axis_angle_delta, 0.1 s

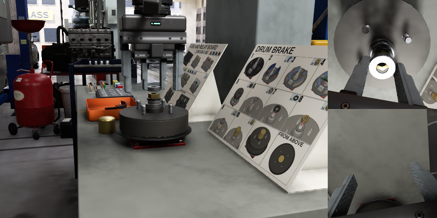R 429 -284 196, 0 0 -100, -100 1 0, 80. L 502 -1 156, 0 1 -100, 100 -1 0, 37. Camera 290 -846 274, 27 94 -21, 96 -27 0

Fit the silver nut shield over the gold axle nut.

right position: 0.0 0.0 0.0
left position: 0.0 0.0 -1.2; rotation: -0.71 0.20 -0.68 0.7; gripper: 0.0
